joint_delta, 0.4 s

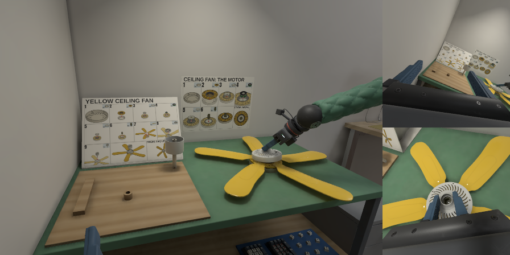R joints 66 91 -98 123 34 -32 -123, 614 -534 90, 66 6 -75, 9 -100 0, 31. L joints -23 -3 21 143 -109 47 -40, 508 285 213, 91 -41 8, -42 -89 20, 110. Torso joints 757. Base. Camera 277 292 416, 66 -69 -29, -72 -69 3

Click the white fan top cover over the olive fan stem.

R490506489506386529595483 B500500500
